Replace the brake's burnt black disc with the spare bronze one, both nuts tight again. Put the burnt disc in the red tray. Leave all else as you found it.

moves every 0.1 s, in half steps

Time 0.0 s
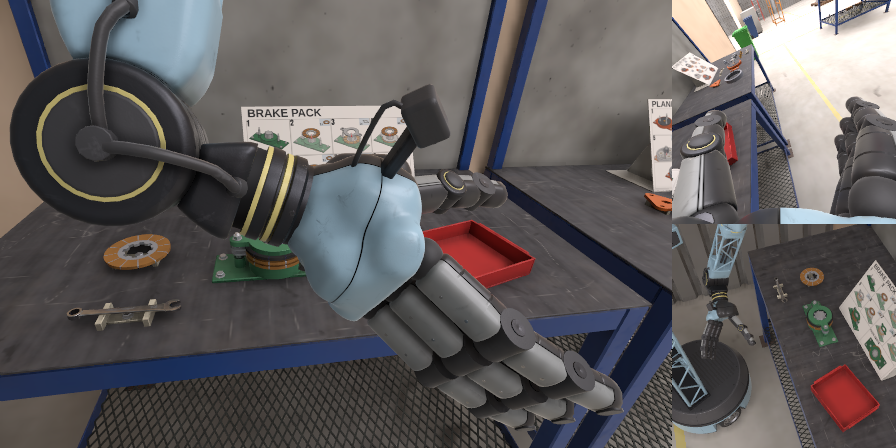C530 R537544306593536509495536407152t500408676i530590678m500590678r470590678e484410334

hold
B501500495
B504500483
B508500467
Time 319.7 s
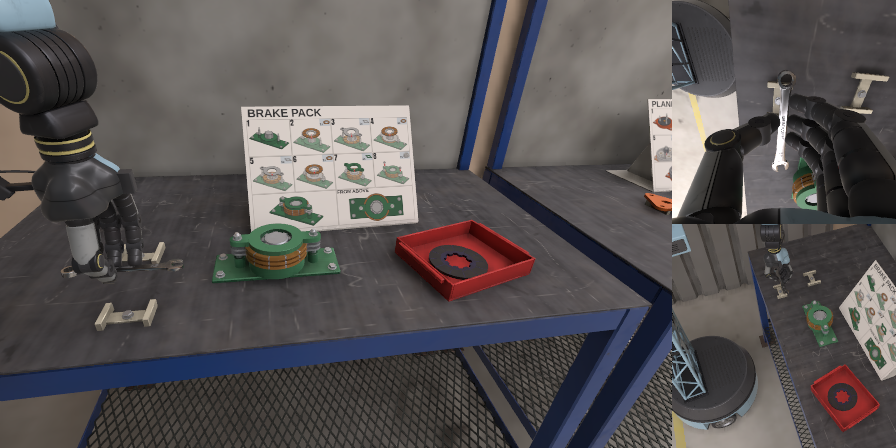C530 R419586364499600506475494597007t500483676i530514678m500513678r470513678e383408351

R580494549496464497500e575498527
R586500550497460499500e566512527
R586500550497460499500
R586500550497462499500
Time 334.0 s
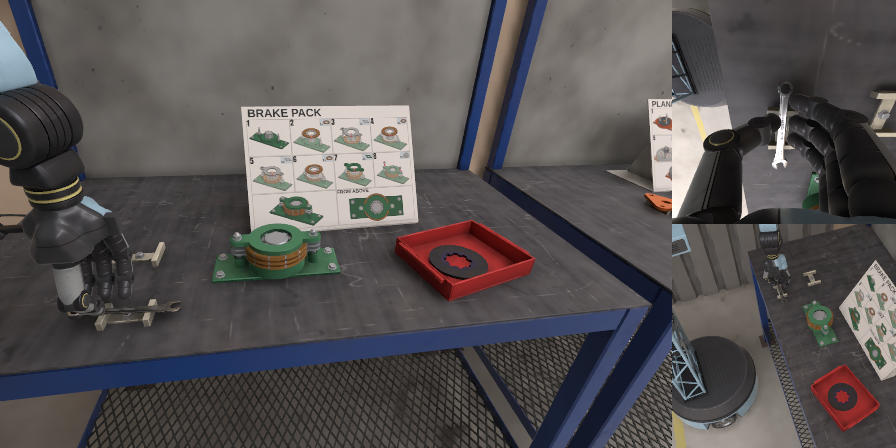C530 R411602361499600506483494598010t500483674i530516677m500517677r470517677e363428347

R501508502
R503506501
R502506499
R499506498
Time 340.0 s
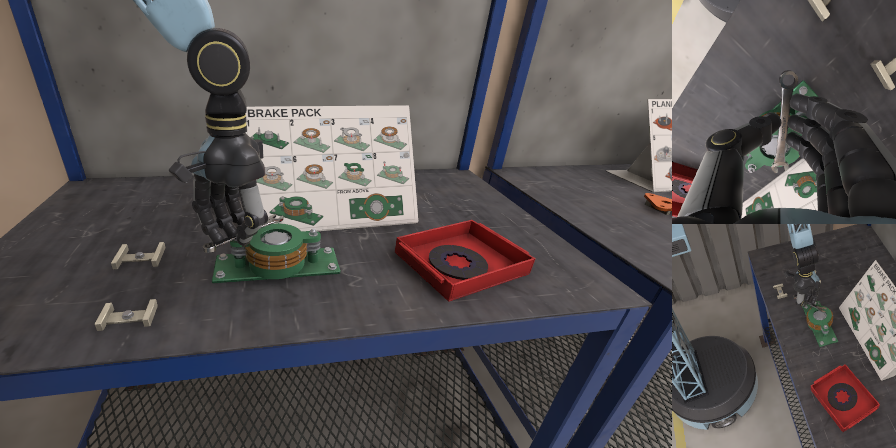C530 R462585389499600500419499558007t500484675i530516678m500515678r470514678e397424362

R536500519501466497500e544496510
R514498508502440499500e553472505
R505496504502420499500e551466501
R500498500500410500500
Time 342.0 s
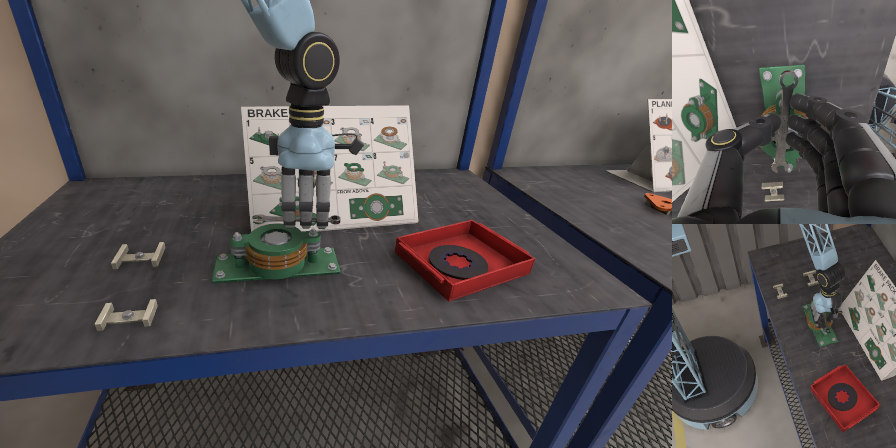C530 R492585407500600497510497401007t500484675i530516678m500515678r470514678e436424366

R580500549499462498500
R579500547500462500500e561538502
R581498546500462500500e564536499
R577502544500466500500e559542499
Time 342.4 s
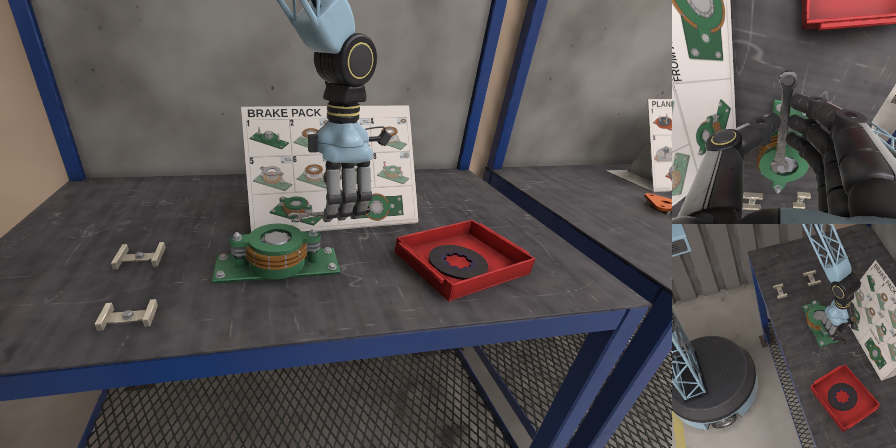C530 R509585416501600496536496407007t500484675i530516678m500515678r470514678e447432367

R568508540499470498500e552544498
R546520529499478498500
R525530516502488499500
R507528505
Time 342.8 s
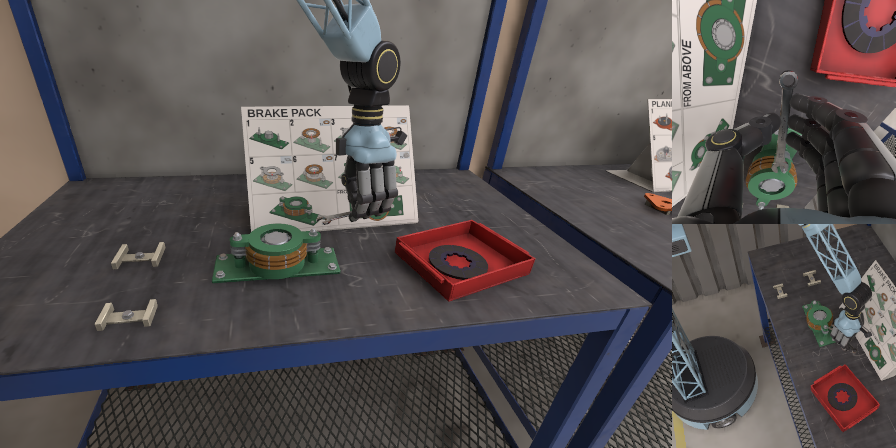C530 R519589423502600495551495414007t500484675i530516678m500515678r470514678e455442367

hold
hold
R498498501500500500500
hold
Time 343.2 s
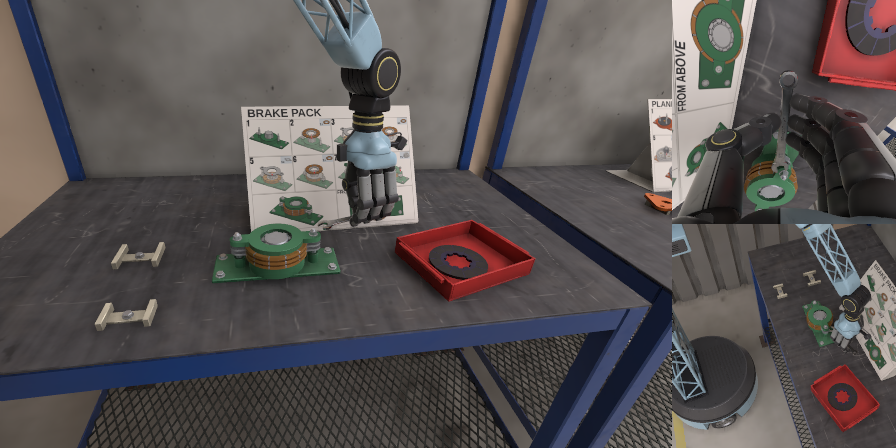C530 R519591423502600496551495414007t500484675i530516678m500515678r470514678e456443367

hold
R500498500
hold
R500498500500498500500
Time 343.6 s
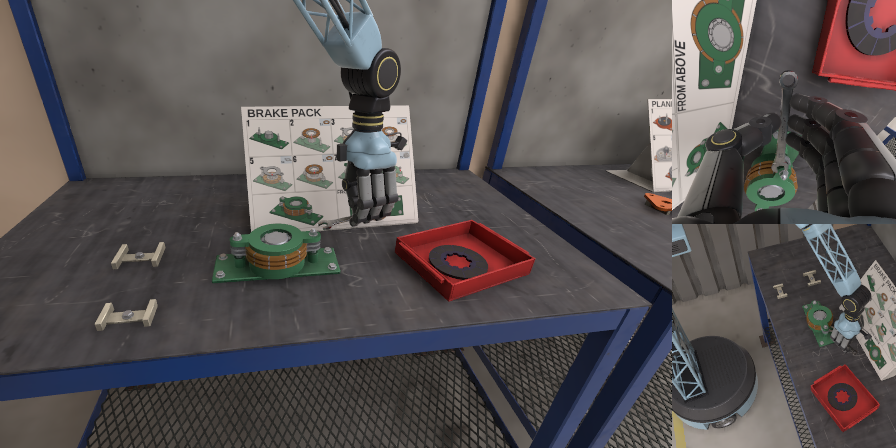C530 R519591423502600496551495414007t500484675i530516678m500515678r470514678e456443367

Ri500488496m500486495r500485494
hold
hold
R495502498497498499500
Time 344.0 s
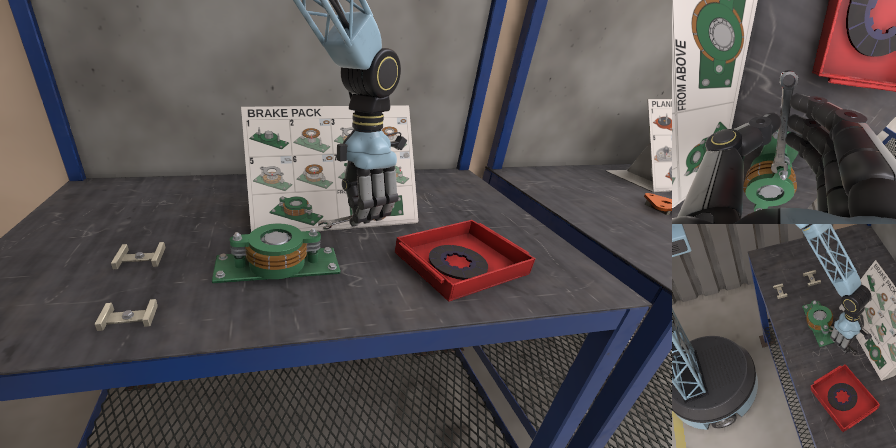C530 R519591423503600496552495415007t500484675i530516678m500514678r470513678e456443367

R492504498496496497500
R489504497495494496500
R491502496495494496500
R491502496
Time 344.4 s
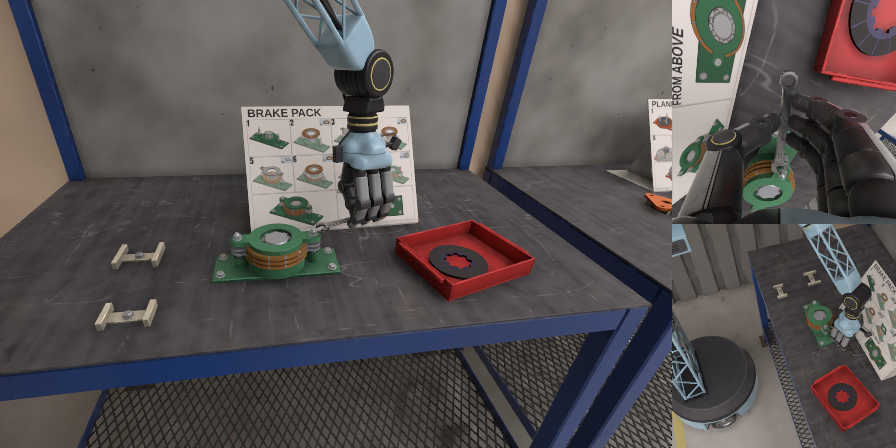C530 R518592422505600493554492417007t500484675i530516678m500514678r470513678e453444367

R490502494497498499500
R492500493
R492500491
R492500491
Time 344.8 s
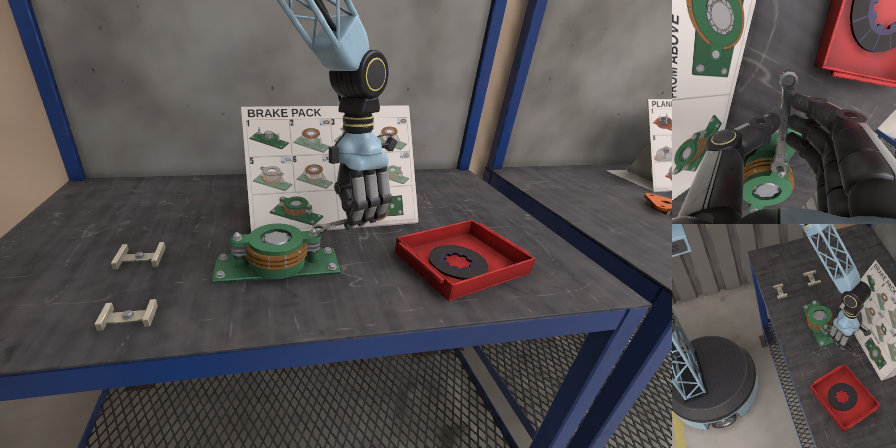C530 R516592421505600492555490417007t500484675i530516678m500514678r470513678e451444368

R492500491
R492498493
R492498493
R492498491
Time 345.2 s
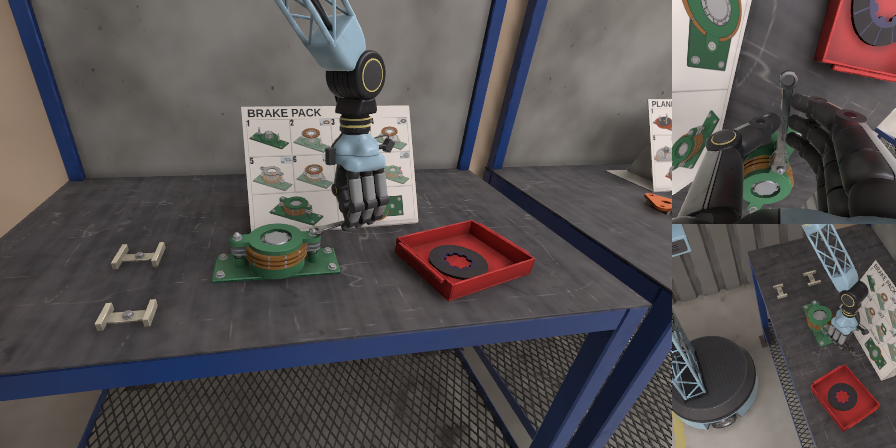C530 R514592419505600492555490417007t500484675i530516678m500514678r470513678e450442368

R493498492
R494498494
R494500494
hold
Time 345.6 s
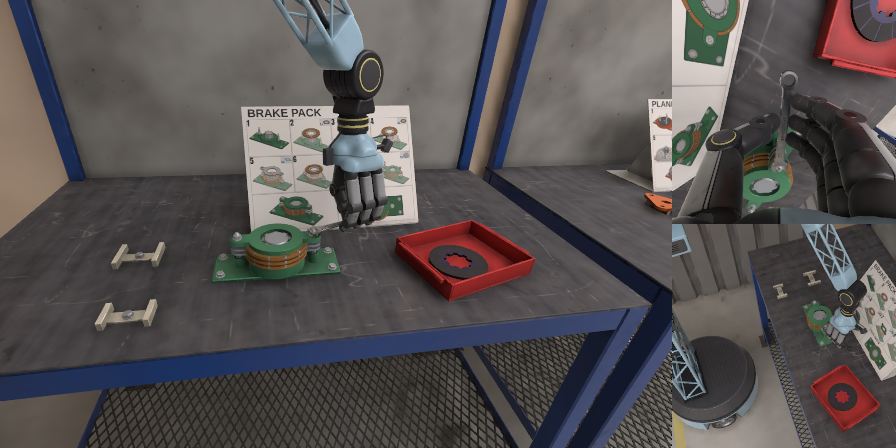C530 R513592418505600492555490417007t500484675i530516678m500514678r470513678e449441368

hold
R500500500
hold
hold
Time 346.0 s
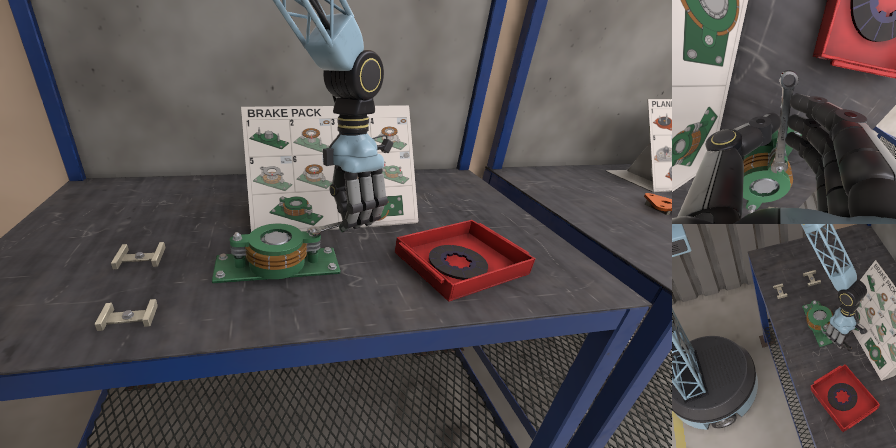C530 R514592418505600492555490417007t500484675i530516678m500514678r470513678e449441368

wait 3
R499500498500502500500t500522490i500487495m500486494
R502500495500508500500
R504500491500512500500
R505500488500514500500
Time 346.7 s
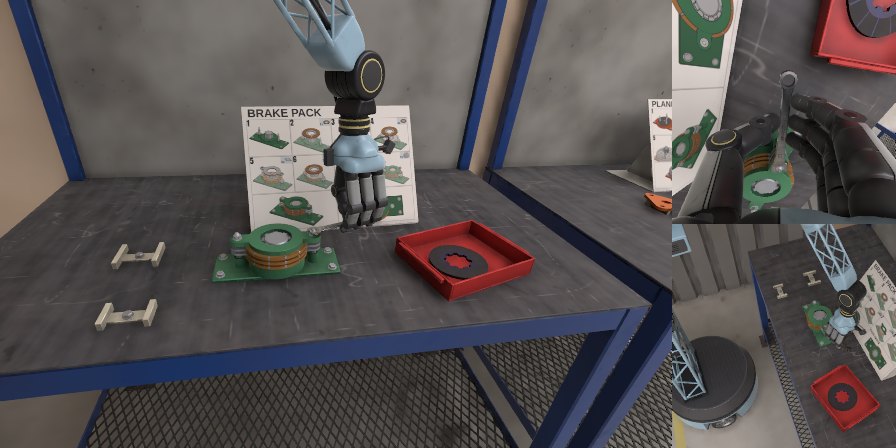C530 R514592417505600492551490415007t500484676i530515678m500514678r470513678e449441368

R505500488500514500500
R505498488498514501500
R503498489498514501500
R503500489500514500500
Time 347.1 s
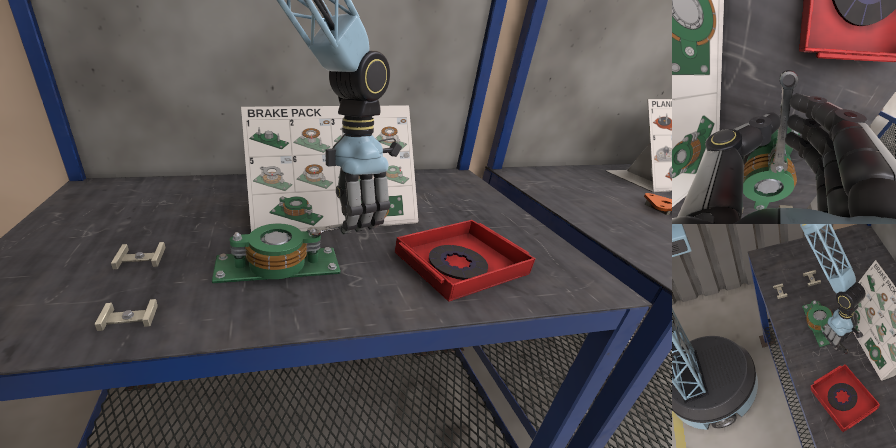C530 R515592415504599491543490410007t500484676i530516678m500514678r470513678e450442368

R503500489500514500500
R503498489500514500500
R503498489500514500500
R503500489500514500500
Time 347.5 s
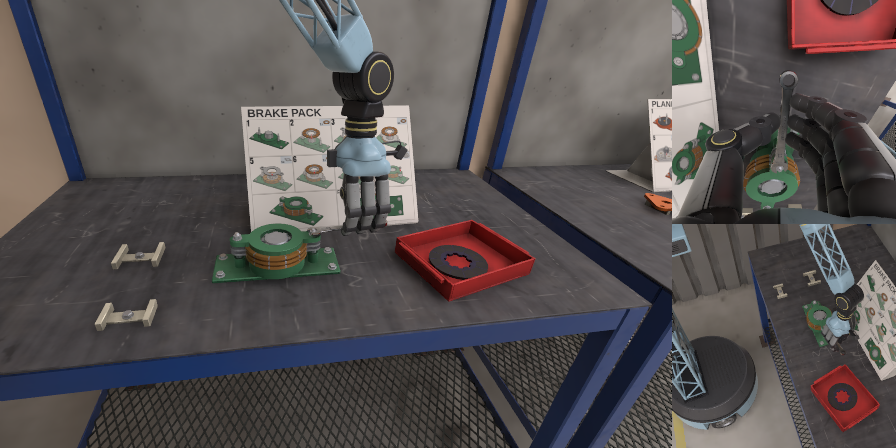C530 R516592413503600491533490406007t500484676i530515678m500514678r470513678e450441368

R503500489500514500500
R504500486500514500500
R502498487500514500500
R503498489500514500500
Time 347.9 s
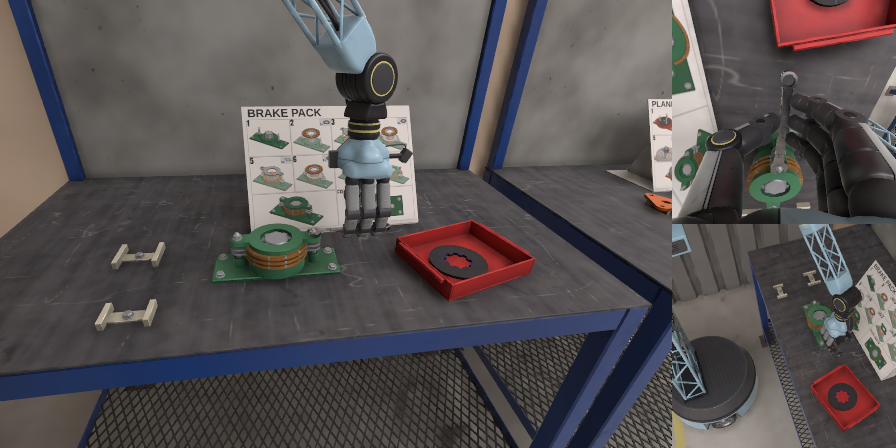C530 R517592411502600490524490403007t500484676i530516678m500514678r470513678e450441368

R503500489500514500500
R502500487500514500500
R502500487500514500500
R502498487500514500500
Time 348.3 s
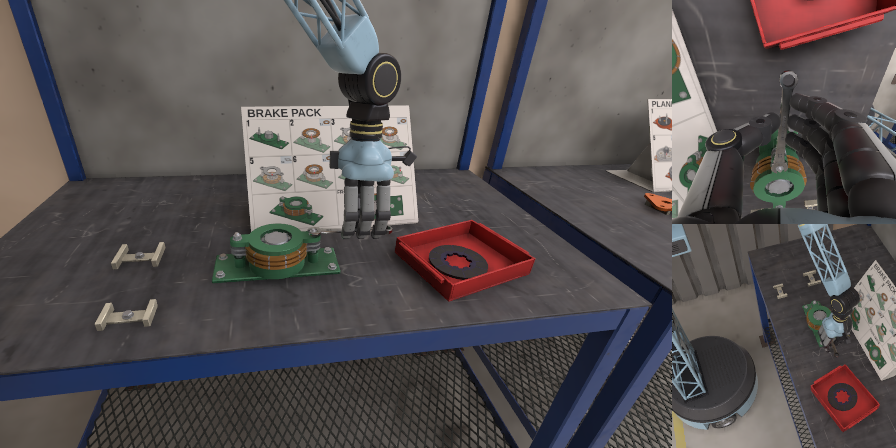C530 R517592408501600491514491401007t500484676i530515678m500514678r470513678e450441368

R502500487499514498500
R501498490499514498500
R500500488500514500500
R502500487500514500500
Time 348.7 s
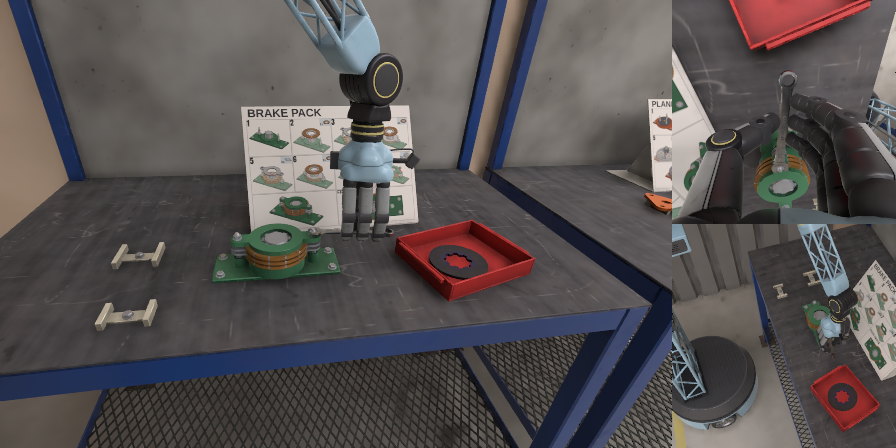C530 R517592406500600490504490401007t500484676i530515678m500514678r470513678e450440368

R501500486500514500500
R500498488500514500500
R500498488500514500500
R500500488498514501500
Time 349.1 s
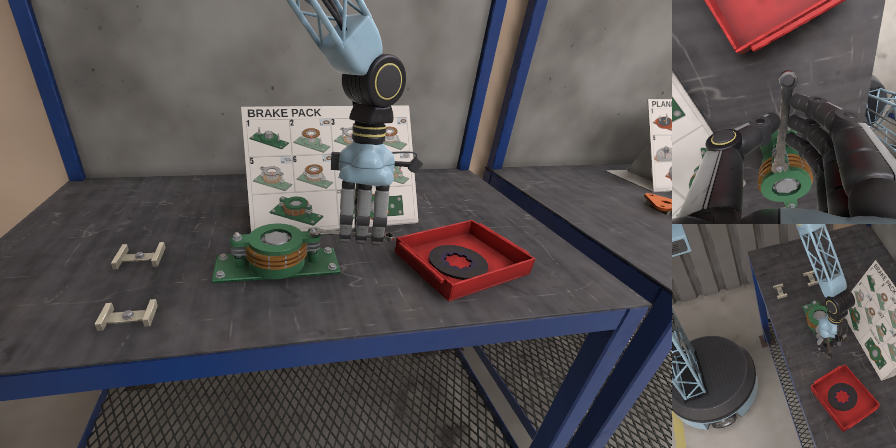C530 R517592404499600491494490401007t500484676i530515678m500514678r470513678e450440368

R501500490498512501500
hold
hold
hold
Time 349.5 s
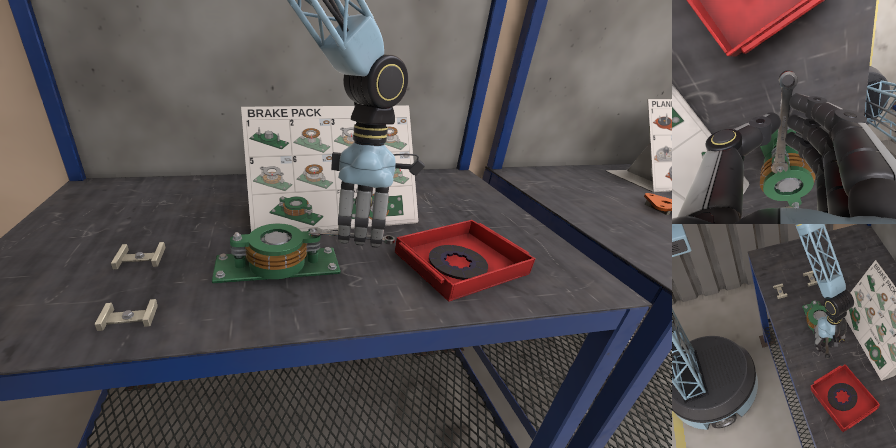C530 R517592403498599490489490401007t500484676i530515678m500514678r470513678e450440368

R500500496500502500500
R500500491500508500500
R500498488500512500500
R500498488499514498500
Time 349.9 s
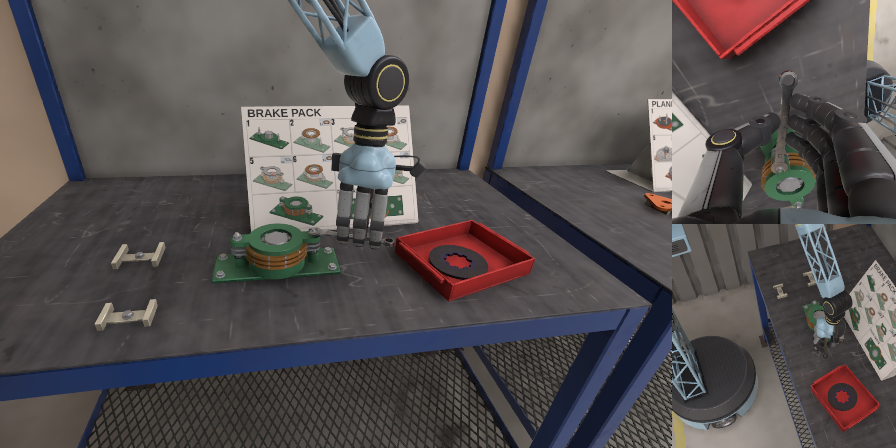C530 R517592401498599490483490402007t500484676i530515678m500514678r470513678e450439367

R498498488499514498500
R498500488500514500500e503492498
R499500487500514500500
R499500487500514500500
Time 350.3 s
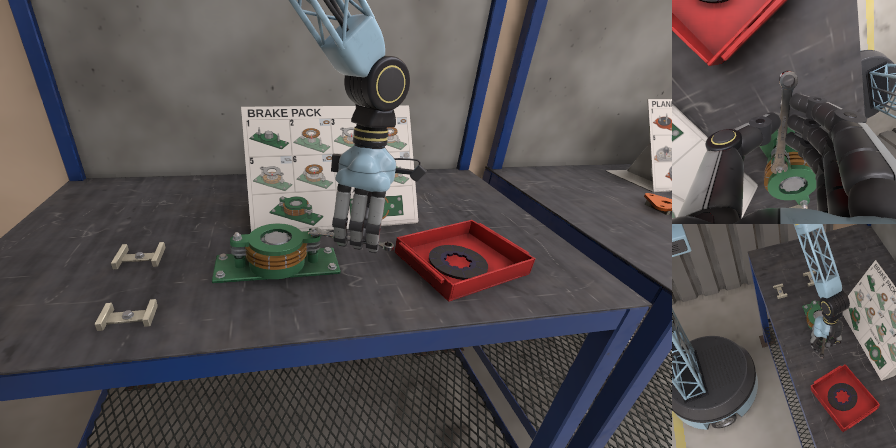C530 R516592399497599490474490404007t500484676i530515678m500514678r470513678e450438367

R498498488500514500500
R498498488500514500500
R498500488500514500500
R498500488500514500500
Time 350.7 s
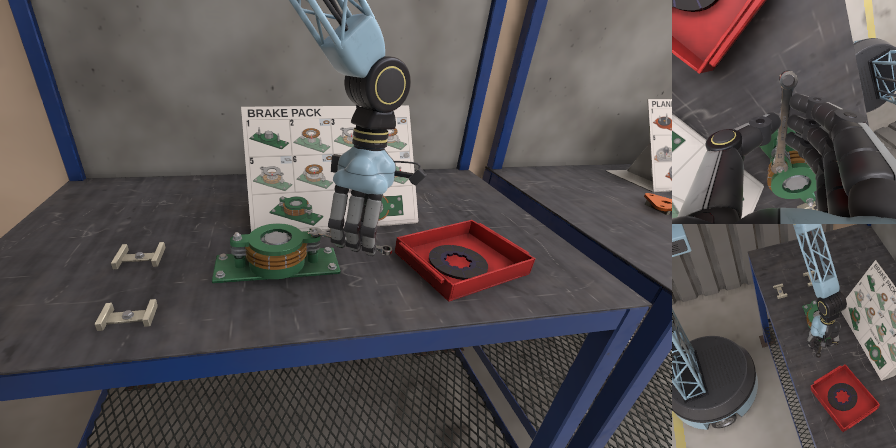C530 R516592397496600491464490407007t500484676i530515678m500514678r470513678e449437367

R498500488500514500500
R498498488499514498500
R498500488497514499500
R498500488498514501500
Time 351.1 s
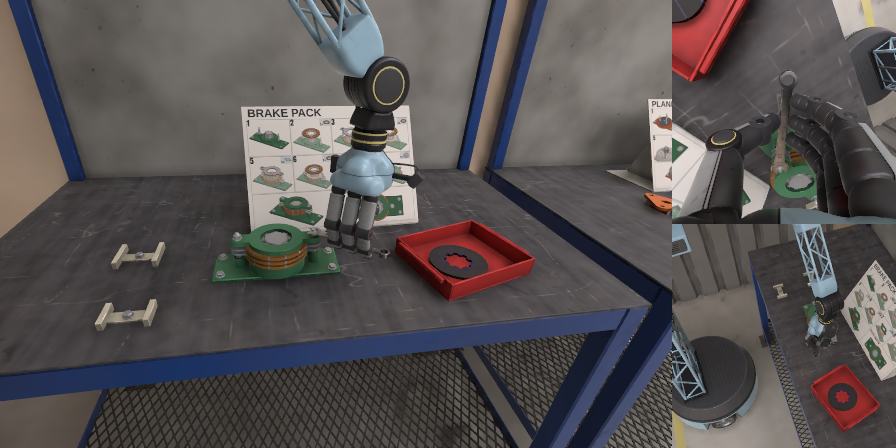C530 R515592395495599491455490411007t500484676i530515678m500514678r470513678e448437367

R498500488500514500500
R498498488500514500500
R495498487500514500500
R495500487500514500500
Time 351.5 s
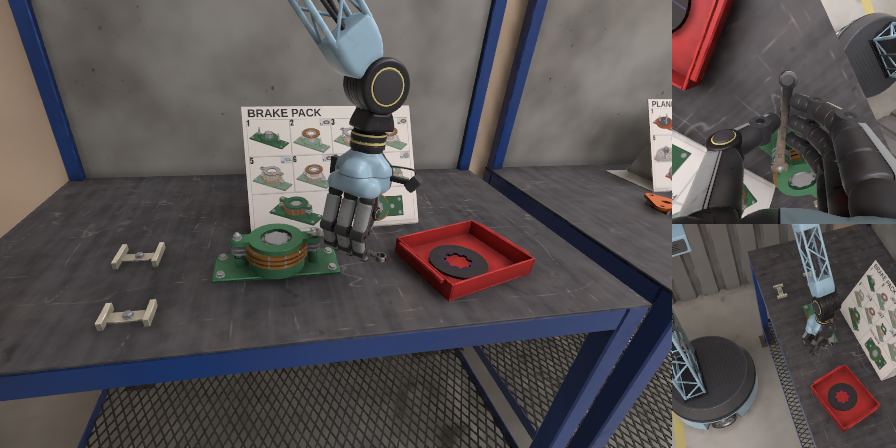C530 R513592393494600492447490416007t500484676i530515678m500514678r470513678e448436367

R495500487500514500500
R495500487497514499500
R495500487497516499500
R495500487500516500500
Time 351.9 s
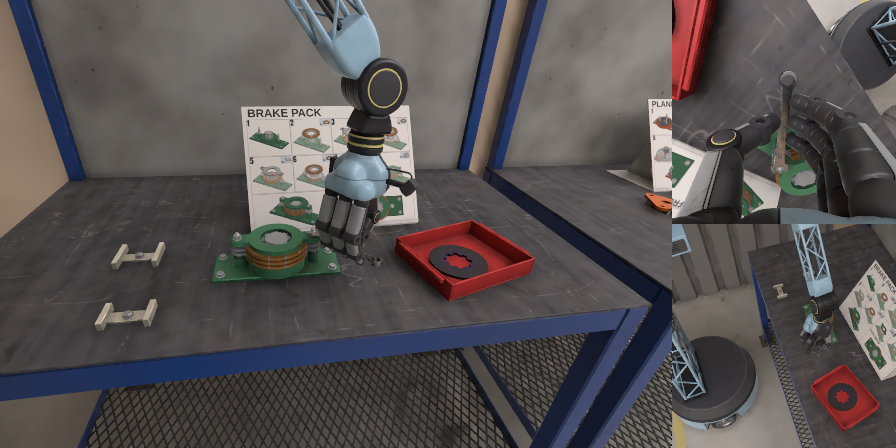C530 R512592391494599492438490422007t500484676i530515678m500514678r470513678e447435367

R495500487500514500500
R496498489500514500500
R494500490500514500500
R493500488500514500500
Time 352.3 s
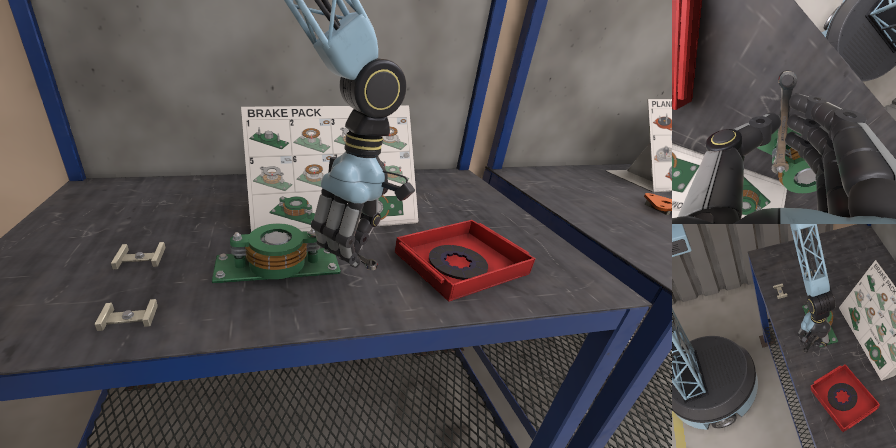C530 R511592389493600493431490428007t500484676i530515678m500514678r470513678e446434367

R496500489498512501500
R499498494
hold
R503500496499500498500
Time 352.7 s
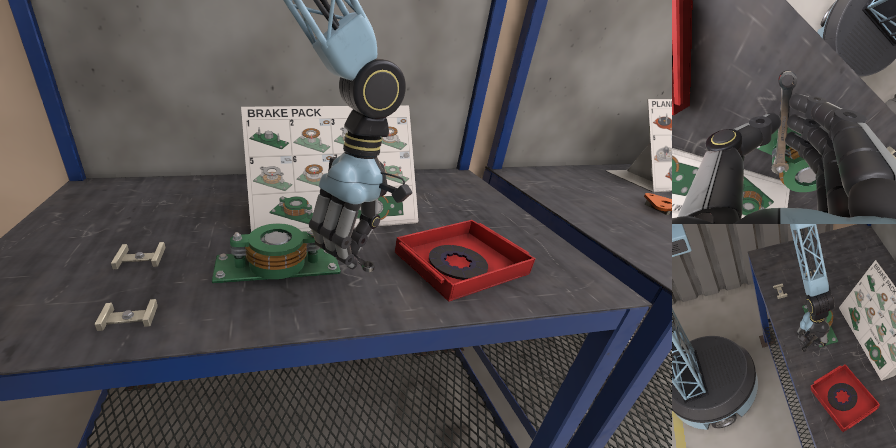C530 R510592388492599493428490431007t500484676i530515678m500514678r470513678e446434367

hold
hold
hold
R499498494500506500500
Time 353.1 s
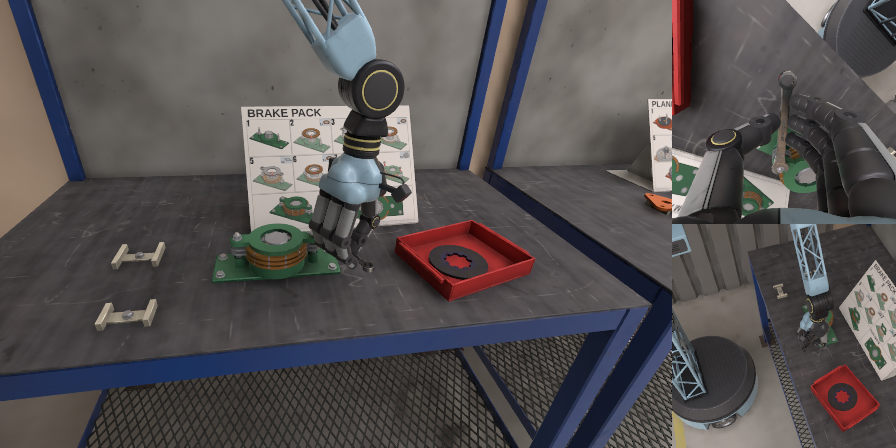C530 R510592388493600493428490431007t500484676i530515678m500514678r470513678e445434367

R495498491500510500500
R493500488500514500500
R493500488498514501500
R491500489498516501500
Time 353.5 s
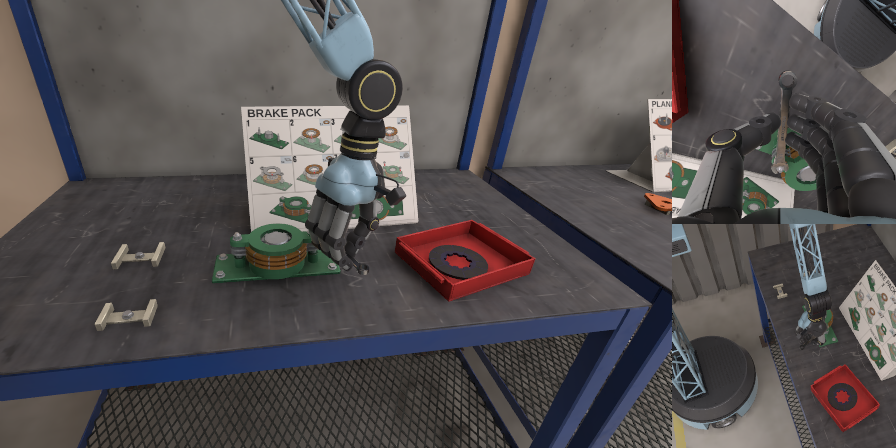C530 R508592387492599494422490438007t500484676i530515678m500514678r470513678e445433367

R491500489499514498500
R491500489499514498500
R491500489500514500500e499492498
R491500489498516501500e503492498
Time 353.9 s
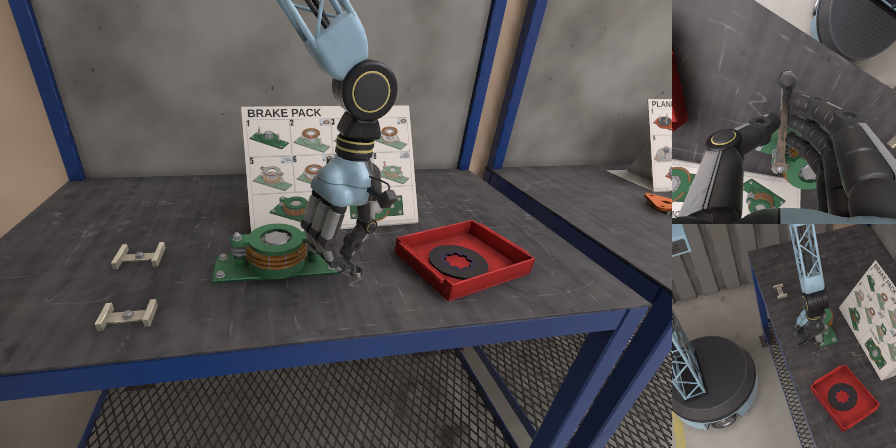C530 R506592385492600495416490446007t500484676i530515678m500514678r470513678e444432367

R491500489498516501500e499492498
R491500489500514500500e496498500
R490500490500514500500e491498500
R490498490498516501500e496498500
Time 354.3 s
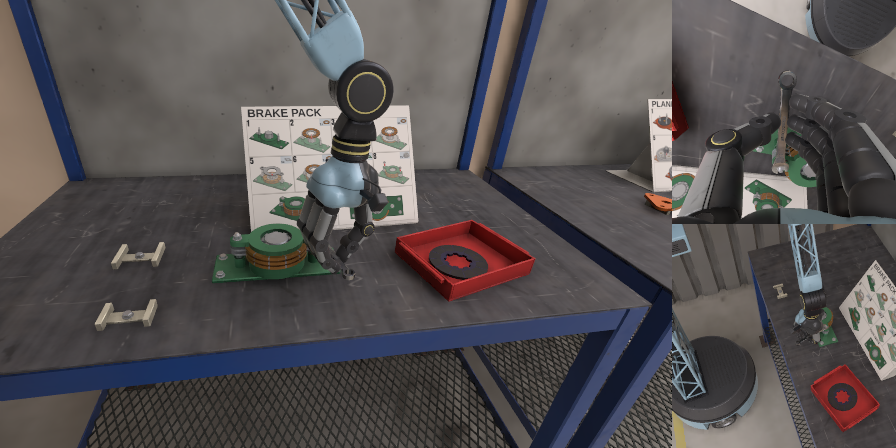C530 R504592384491600496411490455007t500484676i530515678m500514678r470513678e443431367

R490500490498516501500e491498500
R490500490500514500500e491498500
R490500490499514498500e491496500
R488498491497516499500e493494499
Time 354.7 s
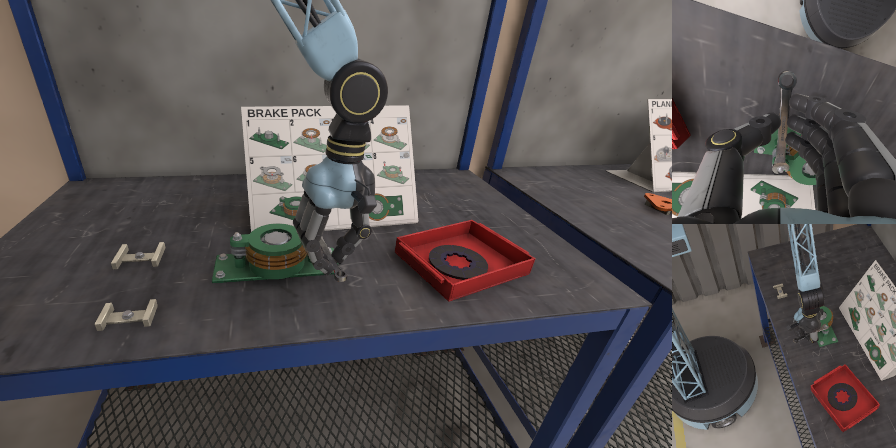C530 R502592383491600497407490465007t500484676i530515678m500514678r470513678e442430367

R488500491498516501500e491498500
R488500491500514500500t500522490i500489496m500486494r500485493e493496499
R488500491500514500500e491498500
R488500491498516501500e491498500
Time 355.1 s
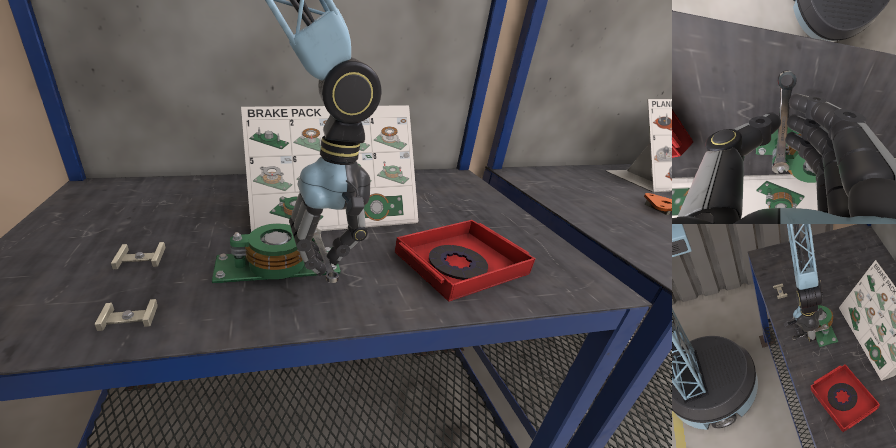C530 R500592383491600498404490474007t500484676i530514678m500514678r470513678e440429367

R488500491498516501500
R488500491498514501500
R488500491500514500500
R486500492500516500500
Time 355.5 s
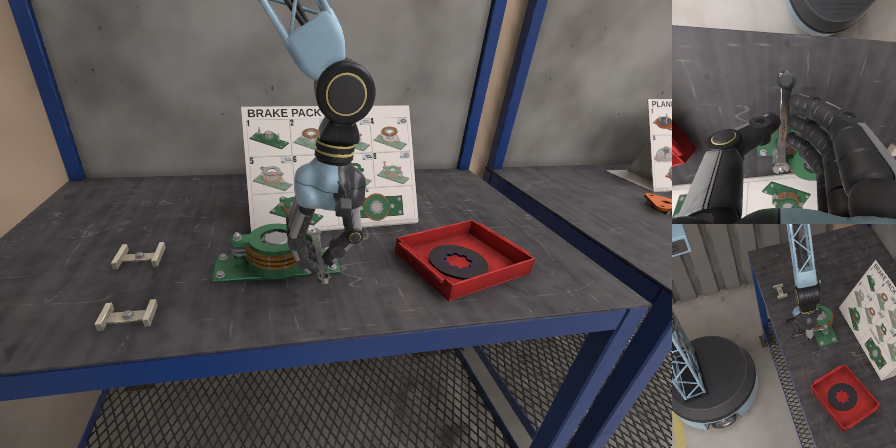C530 R498592382490600499402490484007t500484676i530514678m500514678r470514678e439429367

R486500492498516501500
R486500492498514501500
R486502492498514501500
R484500493500516500500
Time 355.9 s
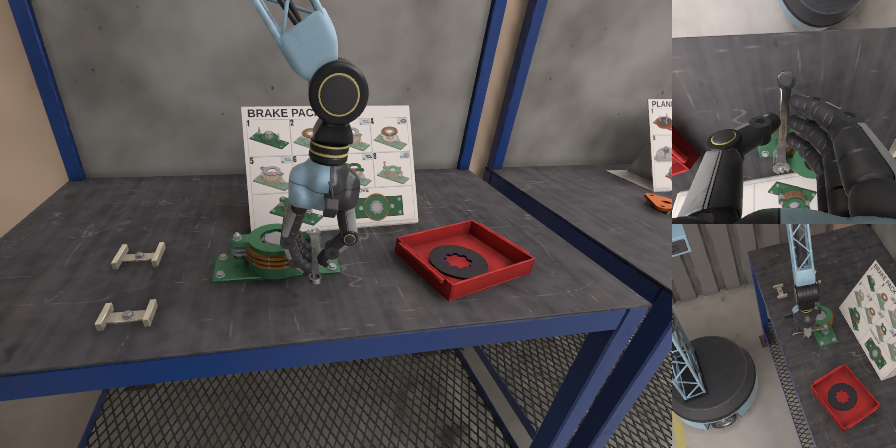C530 R495592382490600499401490494007t500484676i530514678m500514678r470514678e437428367

R484500493500516500500
R485500494498516501500
R485502494498514501500
R485500494498514501500
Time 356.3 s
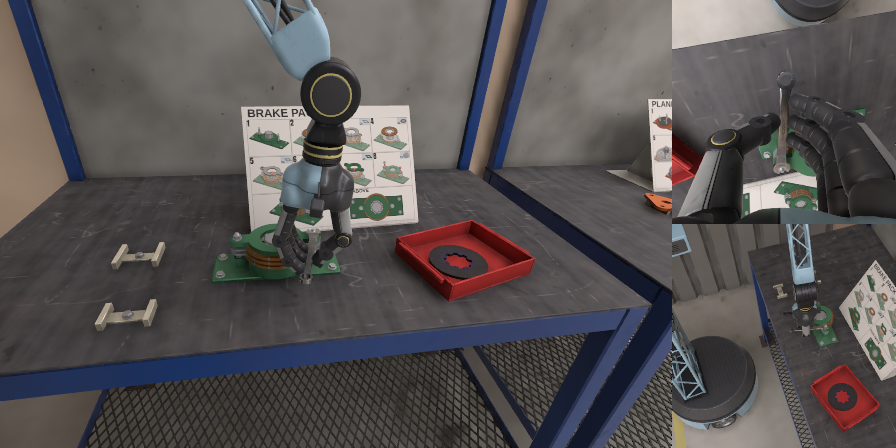C530 R493592382490600500401490504007t500483676i530514678m500514678r470514678e435428367

R485500494500514500500
R488500495500510500500
hold
R494500494498502501500
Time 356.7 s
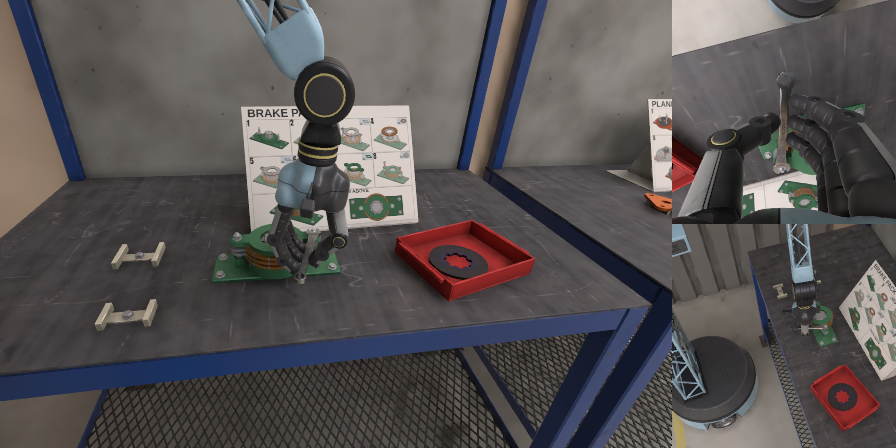C530 R492592382491600501401491509007t500483676i530514678m500514678r470514678e434427367

hold
hold
R502500495499496503500
R503500494499492503500
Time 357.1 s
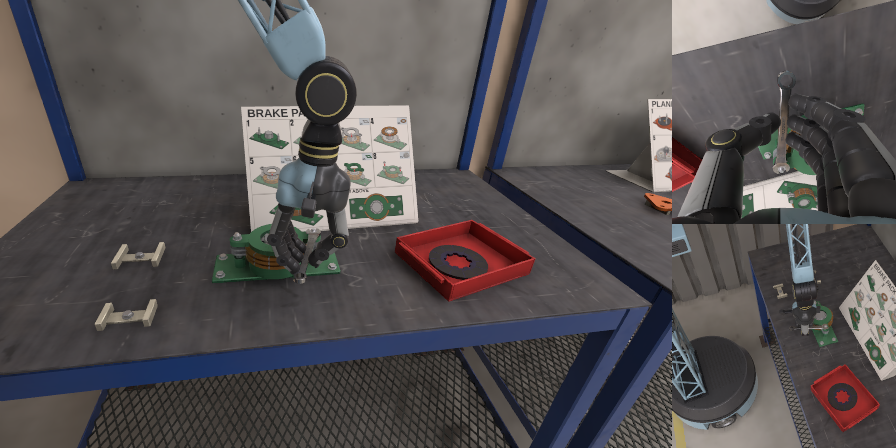C530 R492592382490599501401490508007t500484676i530514678m500514678r470514678e434428367

R506500494500490500500
R508500493500490500500
R506500490
R506500485
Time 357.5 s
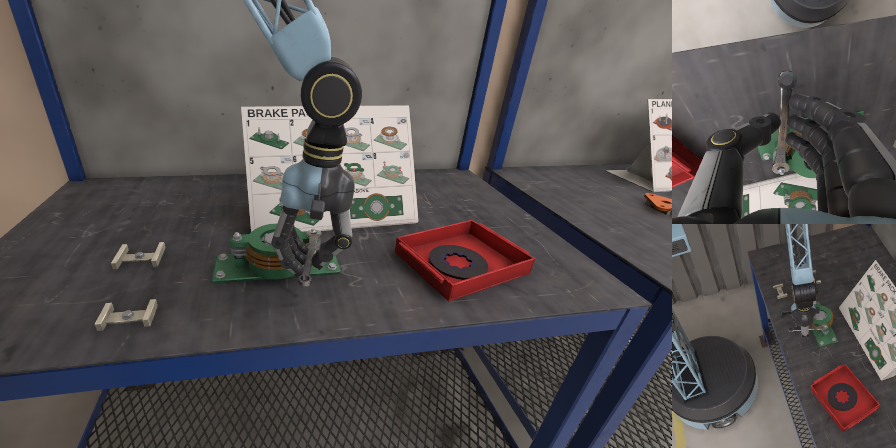C530 R493592380490599500401490502007t500484676i530515678m500514678r470513678e436428367

R504500482
R507498480500496500500
R517498486500484500500
R532498496500472500500
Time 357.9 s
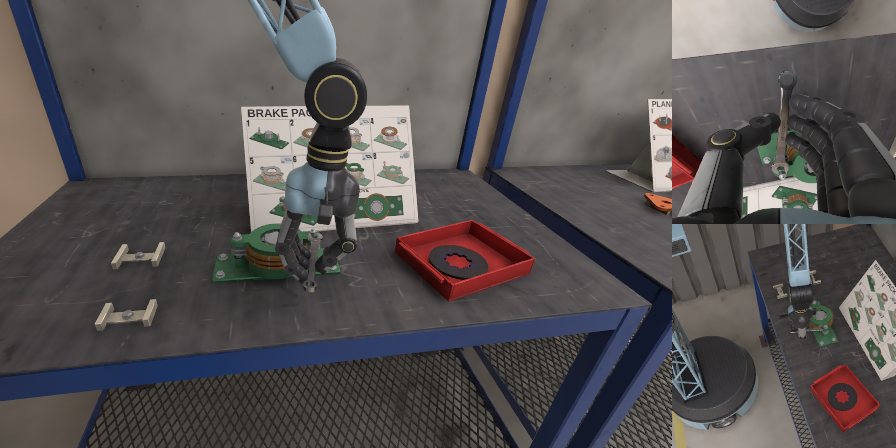C530 R496592377490599499401490495007t500484676i530515678m500514678r470513678e438427367

R538498502500464500500
R538498506500462500500
R538498506500462500500
R538498511500464500500
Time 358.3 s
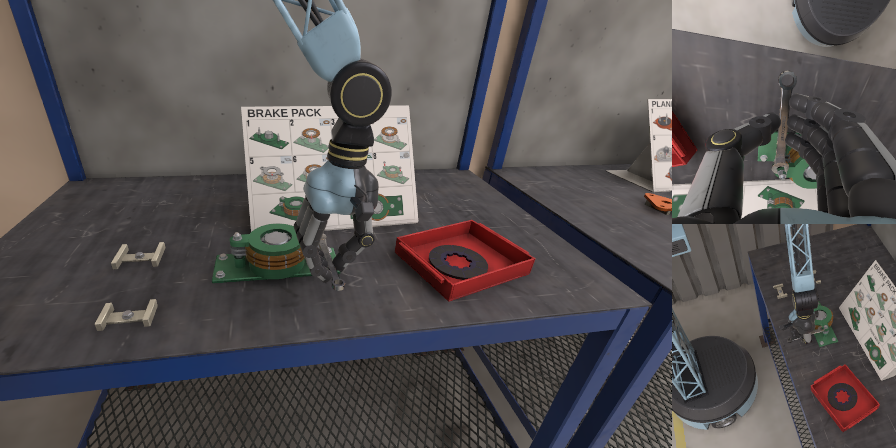C530 R504592378490599496405490469007t500484676i530515678m500514678r470513678e442429367

R537498513502464499500
R537498516502462499500
R535498517502462499500
R534498520500462500500
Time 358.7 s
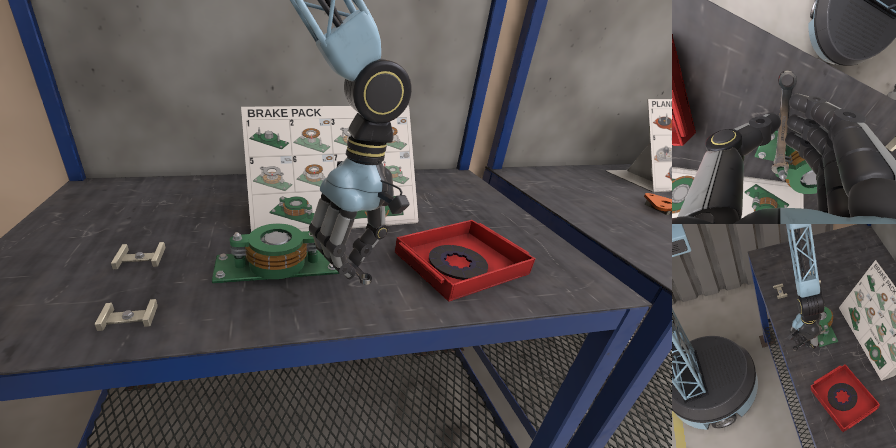C530 R511592381492599495417490446007t500484676i530515678m500514678r470513678e447432367

R532500524500464500500
R530500525500464500500
R526500526502464499500e520508498
R526498529502462499500
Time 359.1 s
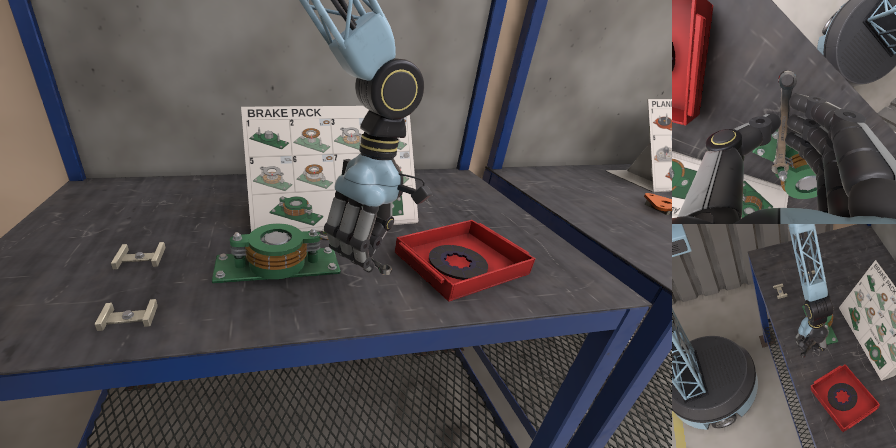C530 R517592386493599493434490426007t500484676i530515678m500514678r470513678e450435367

R523498533502462499500
R520498535500462500500
R517500534500464500500
R515500535502464499500
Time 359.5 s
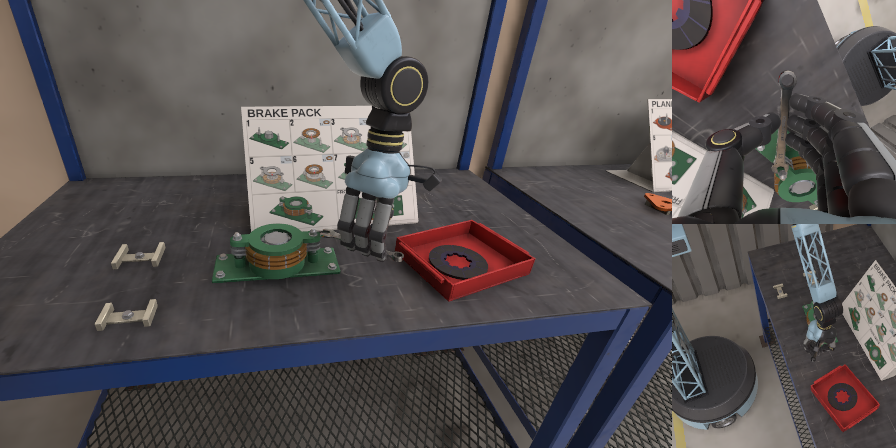C530 R521592393495599491455490411007t500484676i530515678m500514678r470513678e452438367

R513500536502462499500
R510498538502462499500
R507500537500462500500
R504500539500464500500
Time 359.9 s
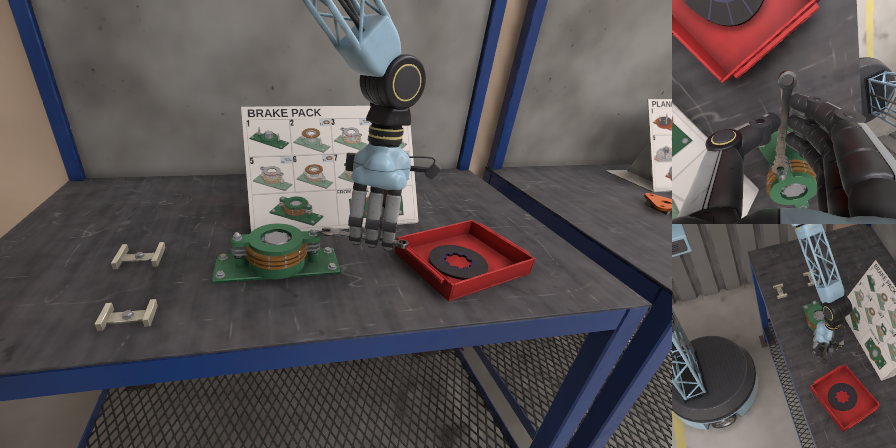C530 R523592401498599490481490402007t500484676i530515678m500514678r470513678e453440367

R501500538500464500500
R499498539503462501500
R497498539503462501500
R496498537502462499500
